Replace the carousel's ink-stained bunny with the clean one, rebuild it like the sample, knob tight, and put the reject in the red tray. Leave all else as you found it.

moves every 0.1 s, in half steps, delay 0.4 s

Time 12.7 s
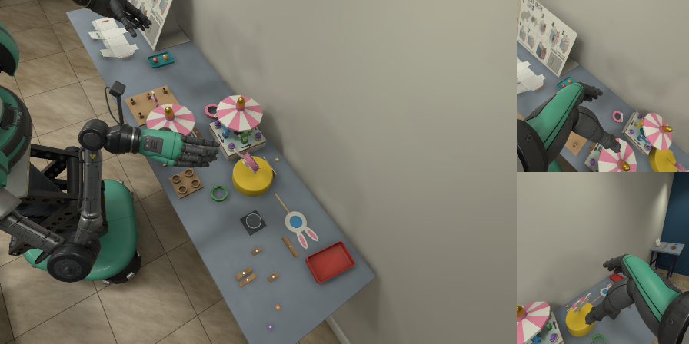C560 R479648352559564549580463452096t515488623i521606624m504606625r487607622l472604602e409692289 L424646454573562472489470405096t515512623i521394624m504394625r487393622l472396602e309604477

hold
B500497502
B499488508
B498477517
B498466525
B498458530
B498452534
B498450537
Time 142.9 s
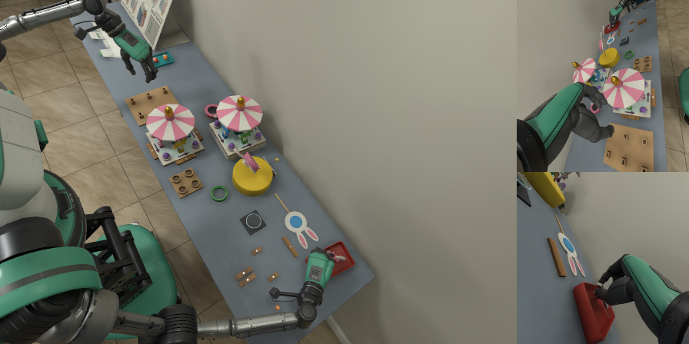C560 R580727303552572547505443582001t515536625i516558626m506545562r490542556l478542551e475696248 L423674433500600500407500536044t515483624i523424625m507423625r490460566l478461559e326646416

Rm500500502r500500504l500500502
Rm500500502
Rm500500502l500500502
Rm500500502r500500501
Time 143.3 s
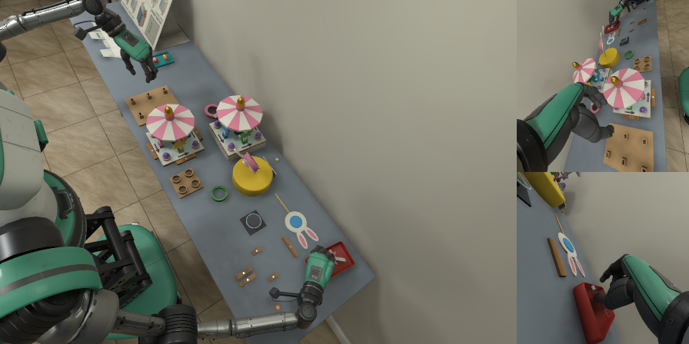C560 R580727303552572547505443582012t515528625i515566626m506544570r490540562l478540556e475696248 L423674433500600500407500536044t515483624i523424625m507423625r490460566l478461559e326646416

Rm500500502l501500501
hold
R498498499
R493496501
R487490499
R485480498
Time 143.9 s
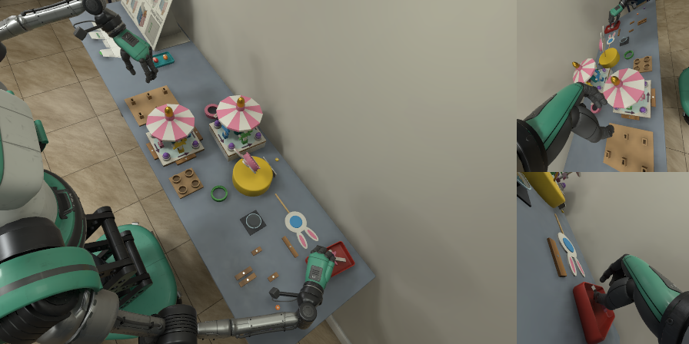C560 R580727303552572547505443582012t515528625i515566626m507543573r490540566l479540559e475696248 L423674433500600500407500536044t515483624i523424625m507423625r490460566l478461559e326646416

R488464498
R492446498
R490430494
R479418488
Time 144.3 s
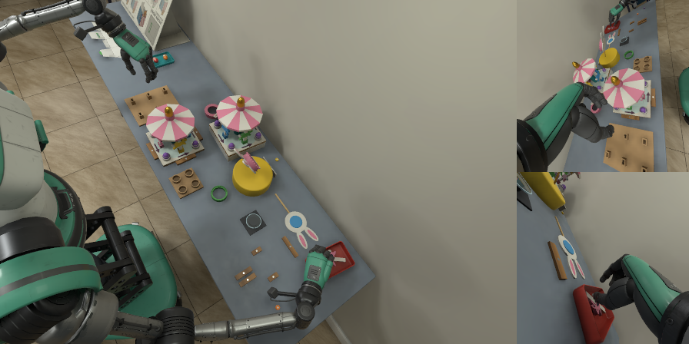C560 R578726303552572547505443582012t515528625i515566626m507543574r490540566l479540559e474697247 L423674433500600500407500536044t515483624i523424625m507423625r490460566l478461559e326646416

R473412483e490492449
R470412481e490486449
R473426483
R482448488
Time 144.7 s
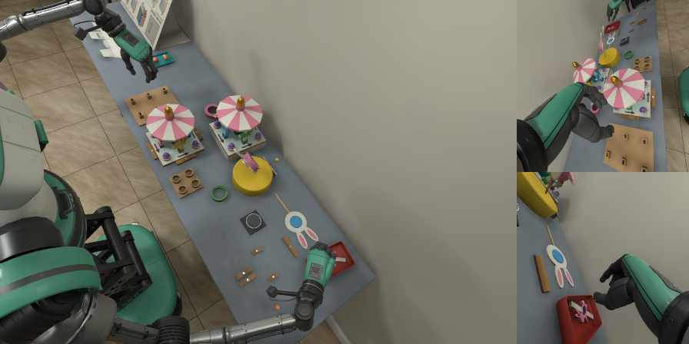C560 R575713302552572547505443582012t515528625i515566626m507543574r490540566l479540559e472698242 L423674433500600500407500536044t515483624i523424625m507423625r490460566l478461559e326646416

R490474494
R497490498
hold
hold
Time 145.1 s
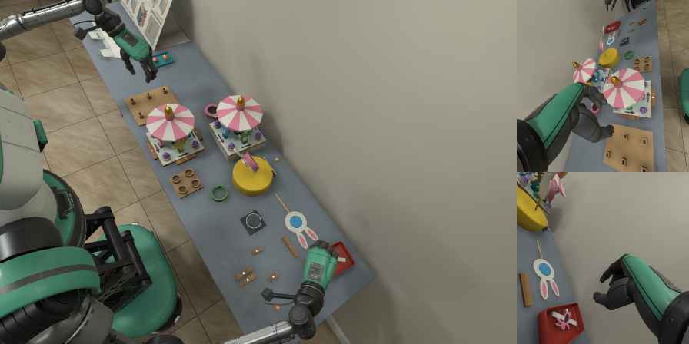C560 R569695298552572547505443582012t515528625i515566626m507543574r490540566l479540559e469695231 L422674433500600500407500536044t515483624i523424625m507423625r490460566l478461559e326646416

hold
hold
hold
hold
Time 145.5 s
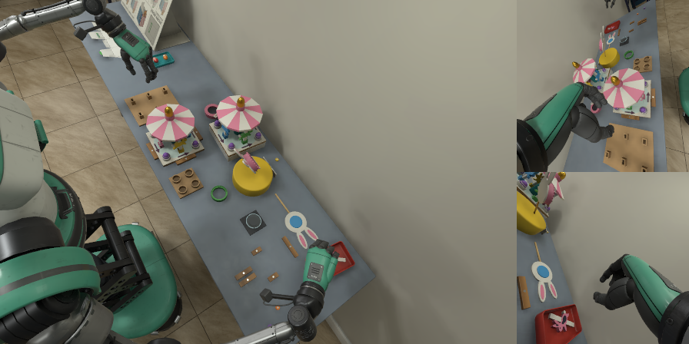C560 R568693297552572547505443582012t515528625i515566626m507543574r490540566l479540559e469695230 L423674433500600500407500536044t515483624i523424625m507423625r490460566l478461559e326646416

hold
hold
hold
hold
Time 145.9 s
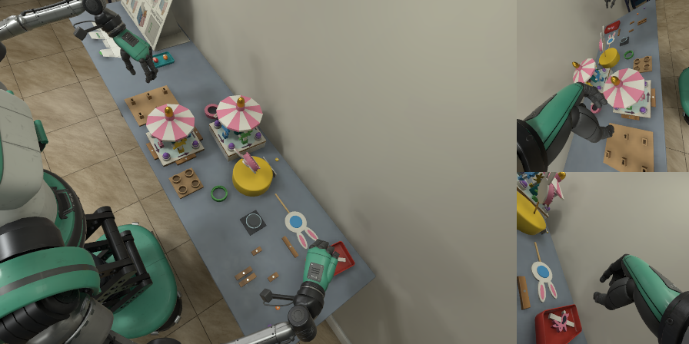C560 R568693297552572547505443582012t515528625i515566626m507543574r490540566l479540559e469695230 L423674433500600500407500536044t515483624i523424625m507423625r490460566l478461559e326646416

hold
hold
hold
hold
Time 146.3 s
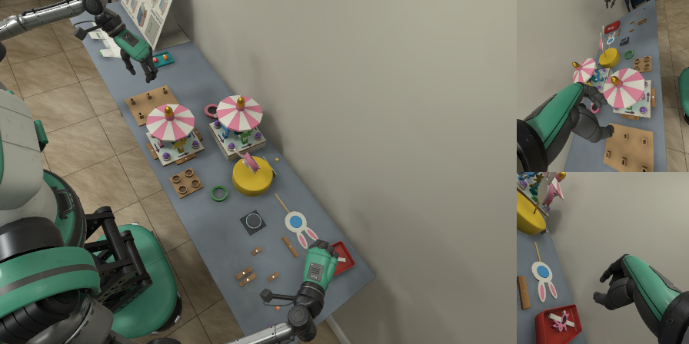C560 R568693297552572547505443582012t515528625i515566626m507543574r490540566l479540559e469695230 L423674433500600500407500536044t515483624i523424625m507423625r490460566l478461559e326646416

done
